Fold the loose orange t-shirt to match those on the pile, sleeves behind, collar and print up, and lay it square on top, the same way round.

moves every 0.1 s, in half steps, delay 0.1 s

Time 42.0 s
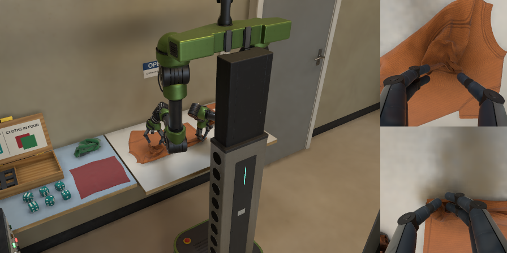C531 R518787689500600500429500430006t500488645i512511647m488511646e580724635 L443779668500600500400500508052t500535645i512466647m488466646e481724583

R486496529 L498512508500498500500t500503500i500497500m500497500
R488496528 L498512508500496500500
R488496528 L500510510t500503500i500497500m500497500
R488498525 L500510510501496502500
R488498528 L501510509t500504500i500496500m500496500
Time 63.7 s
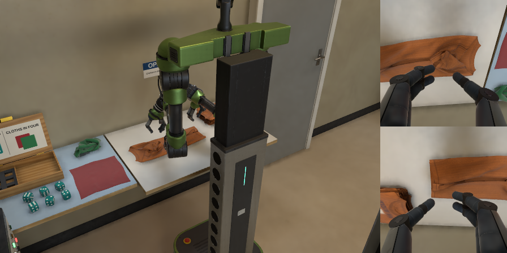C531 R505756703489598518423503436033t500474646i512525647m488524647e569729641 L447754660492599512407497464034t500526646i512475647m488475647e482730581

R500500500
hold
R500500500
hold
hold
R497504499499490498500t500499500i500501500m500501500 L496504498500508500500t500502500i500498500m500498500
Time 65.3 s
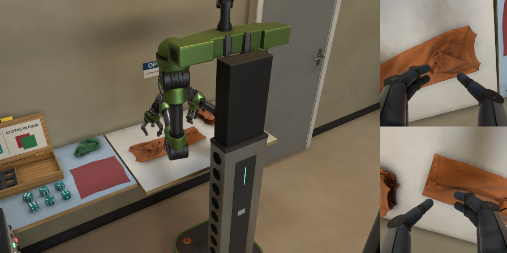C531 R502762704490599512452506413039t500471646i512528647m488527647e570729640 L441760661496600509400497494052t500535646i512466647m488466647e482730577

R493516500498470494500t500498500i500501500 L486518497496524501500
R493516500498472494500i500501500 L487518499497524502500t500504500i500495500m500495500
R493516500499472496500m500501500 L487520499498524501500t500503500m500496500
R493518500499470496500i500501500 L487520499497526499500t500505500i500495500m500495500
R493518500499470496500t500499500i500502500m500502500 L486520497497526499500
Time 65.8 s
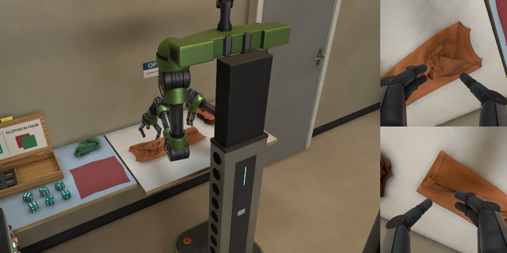C531 R500765705493599508473506404043t500469646i512529647m488529647e571729640 L438764661497600506401496514064t500541646i512460647m488460647e483729575

R491518501498470494500 L486518497496526501500t500505500i500495500m500496500
R491516501498470494500t500498500 L487520499496524501500t500504500m500496500
R491516501499470496500m500501500 L487520499497524499500t500504500i500496500m500496500
R493518500499470496500i500501500m500501500 L486520497498524501500t500504500i500496500m500496500
R493518500498470497500 L486518497500526500500i500496500m500496500
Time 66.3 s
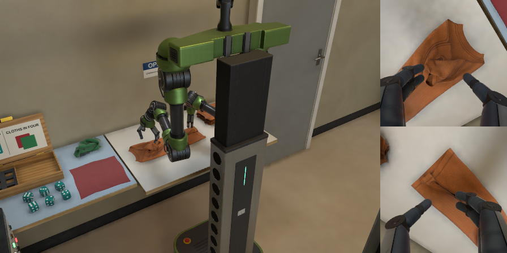C531 R498770705496600506496506400046t500468646i512531647m488531647e572729639 L435769661498600503405498532076t500547646i512454647m488454647e484729574

R491516501499470498500t500499500i500502500m500502500 L485518496498526501500t500504500i500496500m500496500
R491514501499470498500 L485518496497526499500i500497500
R491516501499470498500t500498500i500502500m500502500 L485518496497526499500t500504500i500496500m500496500
R490518500498470497500 L486520497500526500500
R490518500498470497500i500502500 L486520497500524500500t500504500i500496500m500496500
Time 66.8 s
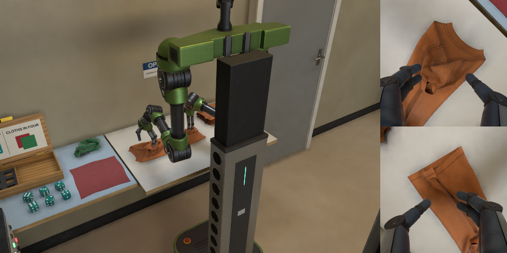C531 R496774706497600504519504402049t500467646i512533647m488533647e572729639 L431773660499600501414499551086t500552646i512449647m488450647e485729574

R493520500499470498500i500501500m500501500 L489524498500524500500
R494522499497470499500t500498500i500502500m500502500 L489524498500524500500t500504500i500496500m500496500
R496528501497470499500i500501500 L492528498500526500500
R496532501497470499500t500499500m500501500 L494534499497524499500
R497544499499476498500 L497544499497520499500
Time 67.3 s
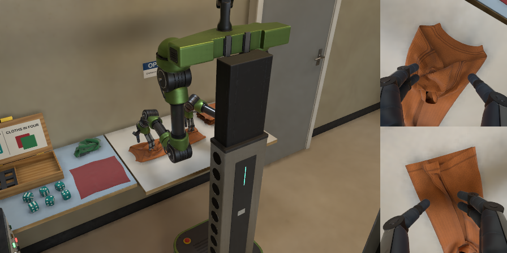C531 R494779706499600501541501409053t500464646i512534647m488534647e572729639 L429779660500600501425499566096t500557646i512444647m488445647e485729573

R499550498499484498500 L499548498500512500500
R502540499 L501536497
R502520499500496500500
L502504499
hold
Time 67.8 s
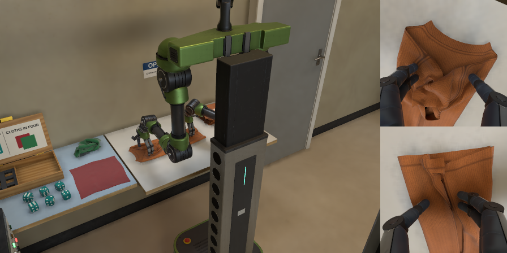C531 R493787706500600500552500414053t500464646i512534647m488535647e572729640 L428787660500600500431500573097t500558646i512444647m488444647e485729573

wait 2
R502500499
R502502499 L502502499
R502504499 L502504499
R502506499 L502506499
R502506499 L502506499
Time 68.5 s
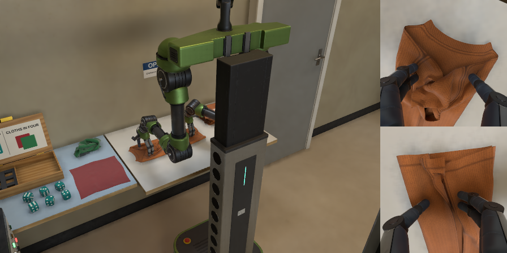C531 R494788706500600500552500415053t500464646i512534647m488535647e572729640 L428788660500600501431500573097t500558646i512444647m488444647e485729573

R502506499 L502506499
R502508499 L502508499
R501508497 L502506499
R501508497 L502506499
R502508499 L502506499m500499500
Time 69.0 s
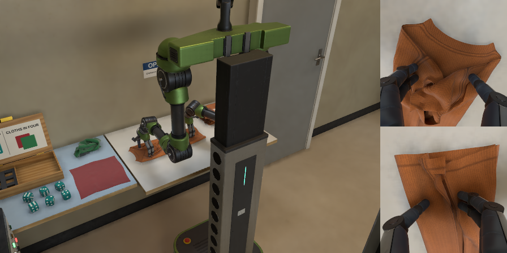C531 R494789706500600500552500415053t500464646i512534647m488535647e572729640 L428789660500600501431500573097t500558646i512444647m488444647e485729573

R502506499
Ri500501500 L501506497i500499500
hold
Rt500500499 Lm500499499
Lt500501499
Li500500499
Lm500499500
L502504499t500501500
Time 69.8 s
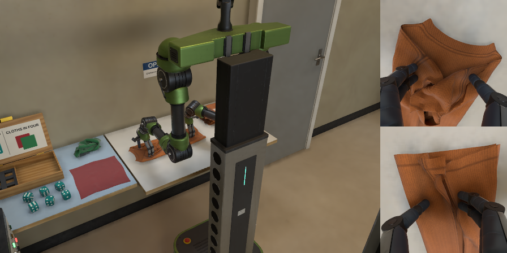C531 R493790706500600500552500415053t500464645i512535646m488535646e572729640 L428790660500600500431500573098t500558645i512443646m488443646e485729574

Rt500499501
Ri500501501 Li500500501
Li500500501m500499501
Lt500500501
Rm500501500
hold
L502504496500500500500
R502504499497500499500t500498500i500503500m500502500 Lt500501500i500499501m500498500
Rt500496500i500505500m500504501 L502506499497500499500t500502500
R502504496t500497500i500504500m500503501 L500506500t500503500i500497501m500496500
R504504495499500498500t500493500i500508500m500507501 L498504501t500504500i500497500
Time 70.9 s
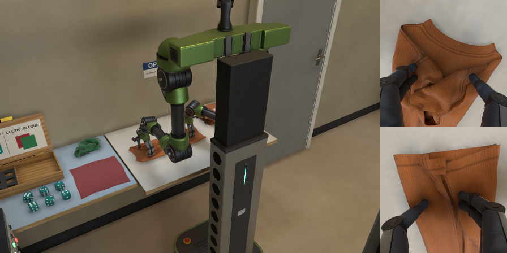C531 R493790706500600499552499415057t500463645i512536646m488536647e571729640 L428790660500600500431500573100t500559646i512442647m488442647e485729574

Rt500495500i500506500m500505500 Lt500505499i500496499m500495499
R504504495t500489500i500511500m500511500 L499506498t500505499
R504506495t500493500i500507500m500507500 L500506500t500506499i500495499m500495499
Rt500487500i500512500m500513500 L498504501m500496500
R504504495t500491500i500508500m500509500 L498504501t500505499i500496500
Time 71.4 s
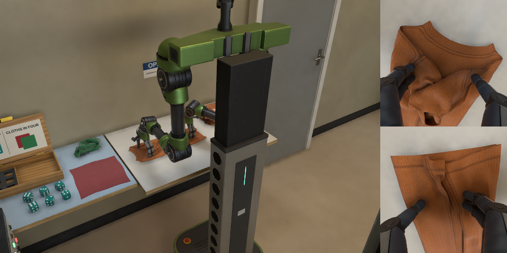C531 R494790706500600498552498415071t500456645i512545646m488544647e571729640 L427790661500600500431500573110t500564645i512438646m488437646e484729575

Rt500486499i500512500m500513499 Lt500505499i500496500m500497500
Rt500489499i500509499m500510498 L498504501t500505500i500495500m500496500
R502506496t500488499i500510499m500511498 L498504501t500505500
Rt500490499i500509499m500510499 Lt500505500i500496500m500496500
R504504495t500491499i500508499m500508499 L499506498
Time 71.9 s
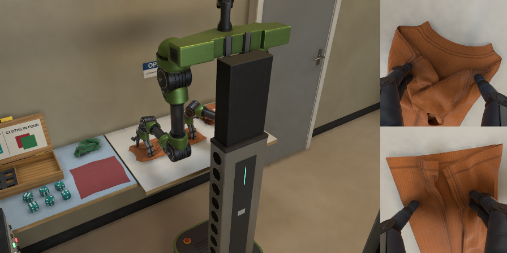C531 R494790705500600498552498415097t500442645i512556646m488557646e572729640 L427790662500600499431501573119t500569645i512433647m488433646e484729576

Rt500491499i500508499m500507500 L498506501t500504499i500496499m500496499
L498504501
R502504496t500494500i500506500m500505500 L498504501t500503499i500496499m500496499
R502504496t500497500m500502500 L498504501m500497500
R504504495t500496500i500504500m500503500 L498504501t500503500i500497500m500497500
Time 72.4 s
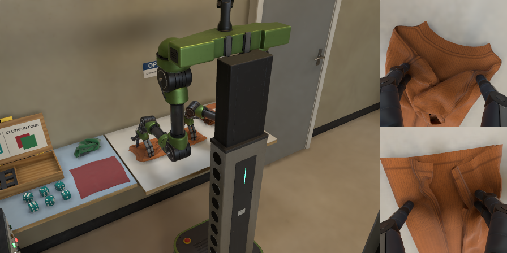C531 R494790705500600498552499415118t500432644i512567645m488567645e572729639 L426790662500600499431501573126t500572645i512428646m488428646e484730576

Ri500502500 Lt500503500i500497500
R502506496t500498500m500500501 L500506500i500498500
R503506498t500503502i500497502m500496502 L499506498i500500501
Rt500513503i500490503m500489503 Lm500501500
Rt500522503i500483503m500483503 Lt500495502i500505502m500505502
Rt500531503i500477503m500476503 Lt500489504i500509503m500509503
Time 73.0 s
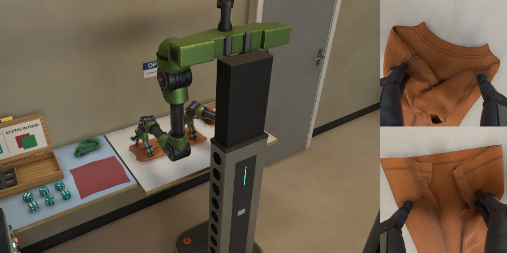C531 R494790704500600499552499415117t500432646i512567647m488566647e573729639 L426790663500600500431500573126t500575645i512425646m488426646e483730577

Rt500527501i500479502m500479502 Lt500484505i500513504m500513504
Rt500514499i500487500m500487500 Lt500485504
Rt500504498m500494498 Lt500489502
Rt500502498i500493498m500492498 L503510498t500494501i500505501m500504501
Ri500493498 L503510498499500498500t500499500i500502500m500501500
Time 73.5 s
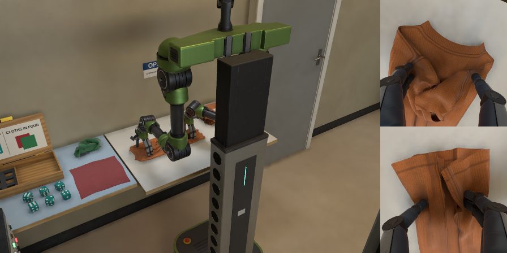C531 R494789704500600498552499415070t500459647i512547648m488546649e572729639 L425789663500600500431500573114t500565648i512434649m488435649e483729577

Rt500502499 Lt500502499i500500499m500500499
Rt500502500i500495500m500495500 Lt500503499i500499499m500499499
Lt500503499i500499499m500498499
Li500499499
Lt500502499
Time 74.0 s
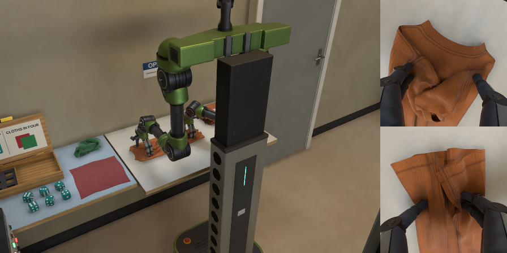C531 R494790704500600498552498415064t500460645i512541646m488541647e572729639 L425789663500600500431500573116t500566647i512433648m488434648e483730577

Rt500501500m500498500 Li500499499
R502506496502500499500 L502504496
R504500495i500499500 L502498496500500500500
R504492495 L502490496
R502480496 L502480496
R502464496503502501500i500499500 L503462498
R501448497503504501500 L506446498500496500500
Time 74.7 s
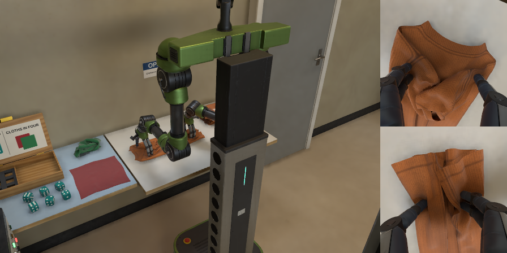C531 R495789704501600499552499415062t500460645i512540647m488539647e573730639 L425788663500600500431500573119t500568646i512432647m488433647e483730577

R503434498500508500500t500497500i500503500m500503500 L510432500500494500500t500494502i500504502m500504501
R504424499500512500500t500499500i500501500m500501500 L514422503500490500500t500500499i500501500m500500499
R508418502500518500500t500490500i500510500m500510500 L518416505500488500500t500498499i500504500m500503499
R510418500500520500500t500484500i500515500m500516500 L525416507500486500500t500499499m500502499
R510438500500516500500i500514500 L521438505500488500500t500497499i500503499m500503499
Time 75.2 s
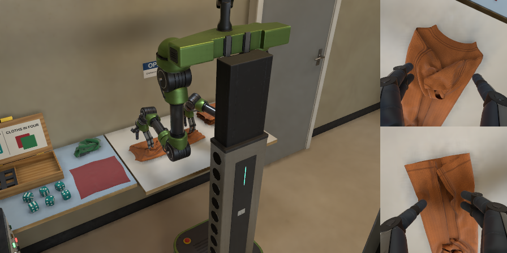C531 R495774704500600500546500411067t500458645i512542647m488541647e573729639 L428774663500600500428500569115t500566646i512435647m488435647e483730577

R506466498 Lt500492501i500505501m500506501
L504490499t500499500i500501500m500501500
hold
hold
hold
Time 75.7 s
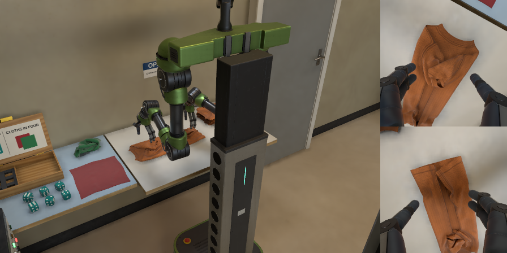C531 R496767704500600500540500408095t500443645i512555647m488555647e572729640 L430766664500600500424500565106t500562646i512439647m488439647e483730578

hold
B500499501
B498494506
B496486514
L504498499500500500500 B495477523
B493468531
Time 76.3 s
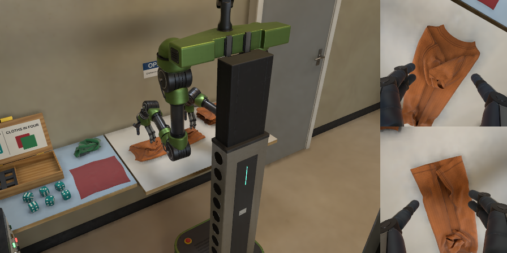C531 R496767704501600500541500409095t500443645i512555647m488555647e574729641 L430766663500600500423500564108t500563646i512438647m488438647e485730577

B491460539
B490453546
B489447552
B488442558
B487437562
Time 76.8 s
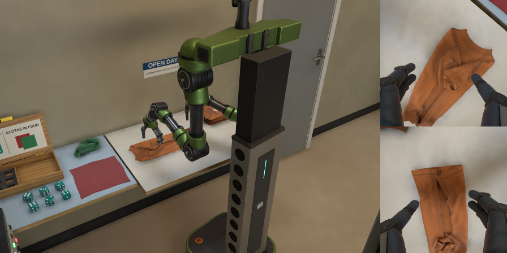C531 R501767704500600500555500416095t500443645i512555647m488555647e587729654 L443766653500600500414500551108t500563646i512438647m488438647e509730578

B487434566
B486431568
B486430570
B486429570
B487430569
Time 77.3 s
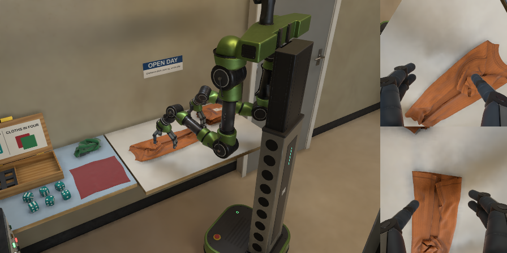C531 R508767706501600500573500432095t500443645i512555647m488555647e603729678 L463766642500600500404500529108t500563646i512438647m488438647e546730585

B487432567
B488435564
B488440560
B489445555
B489451549
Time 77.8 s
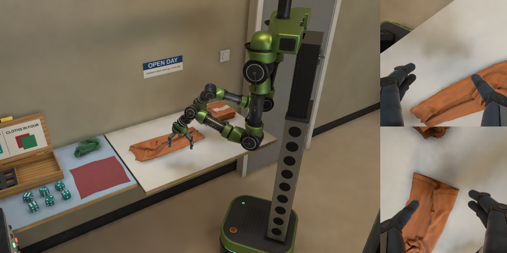C531 R514767710500600500588500452095t500443645i512555647m488555647e612729705 L486766638500600500400500505108t500563646i512438647m488438647e580730602

B490457542
B492465535
B494473527
B496481519
L499500496 B497490510
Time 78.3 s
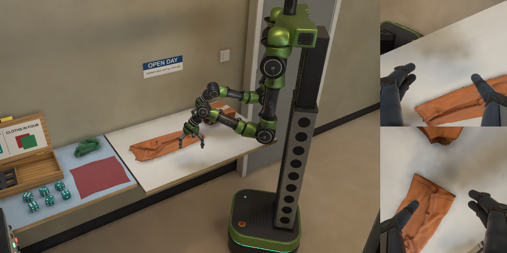C531 R517767713500600500594500465095t500443645i512555647m488555647e615729722 L500766637500600500400500490108t500563646i512438647m488438647e598730615

hold
hold
hold
hold
hold
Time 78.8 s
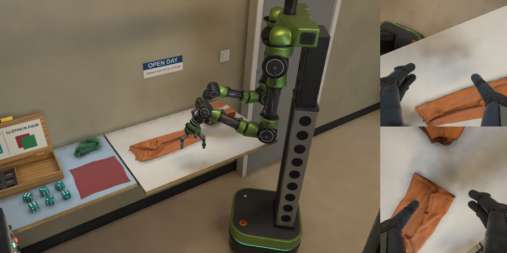C531 R517767712500600500594500467095t500443645i512555647m488555647e616729724 L501766637500600500401500489108t500563646i512438647m488438647e600730617

hold
hold
R501498497498502501500
R500498493496504501500
R499500488491508501500
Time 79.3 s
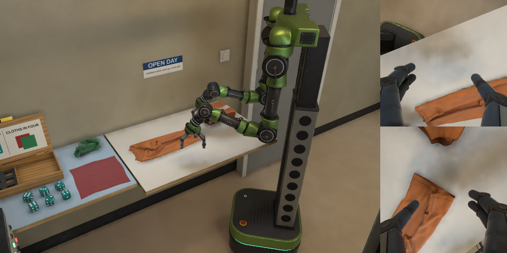C531 R517767713500600500594500466095t500443645i512555647m488555647e616729724 L501766637500600500401500489108t500563646i512438647m488438647e600730617

R497500485487512502500
R496500481482516503500
R494498477478520503500
R492496471475524505500
R490494468472528505500
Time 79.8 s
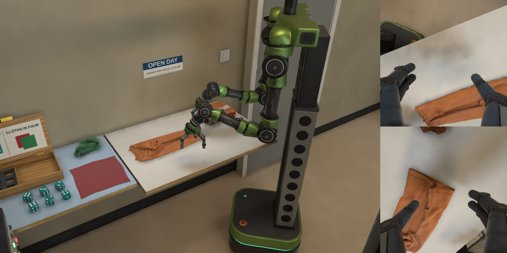C531 R516767709498599490591497458095t500443645i512555647m488555647e615729724 L501766637500600500401500489108t500563646i512438647m488438647e600730617

R487492463467532506500
R484488463463536503500
R480486460459540504500
R475482461456544504500
R473478461453548503500
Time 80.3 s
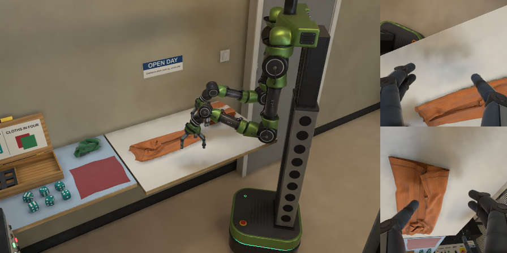C531 R512765701489594467578487438095t500443645i512555647m488555647e614729724 L501766637500600500401500489108t500563646i512438647m488438647e600730617

R468474461451550503500
R463470465448554502500
R458464468445556502500
R457460474442560501500
R455458480440562498500
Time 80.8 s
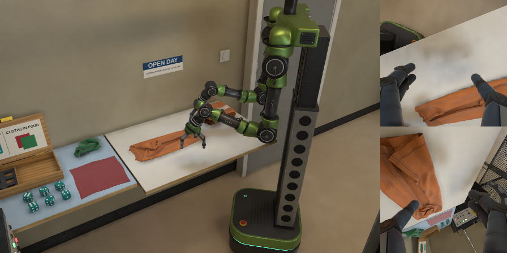C531 R504759692469576442550461422095t500443645i512555647m488555647e613729724 L501766637500600500401500489108t500563646i512438647m488438647e600730617

R453458489439566496500
R450456498438568494500
R451458507438570492500
R451460517436572488500
R454464525435572487500
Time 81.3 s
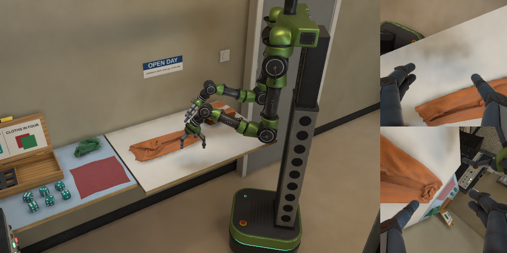C531 R492749689439548437510426434095t500443645i512555647m488555647e611729724 L501766637500600500401500489108t500563646i512438647m488438647e600730617

R457468532434574485500
R460474540434574482500
R466480546435576480500
R471488549436576478500
R479496551437576476500
